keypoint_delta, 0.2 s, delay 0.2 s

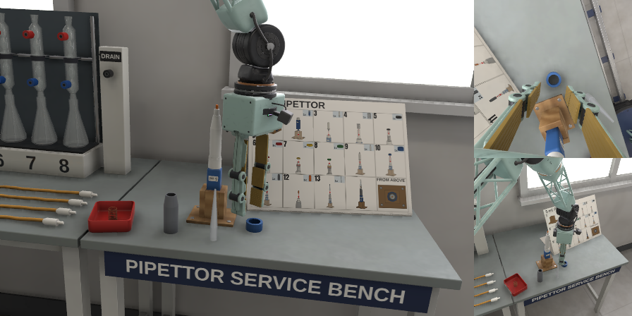R 44 364 888, 0 100 0, -61 0 -80, 58. Base. Camera 430, 1 29 96, 100 -5 0

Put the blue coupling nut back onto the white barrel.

R516528489 B500500500
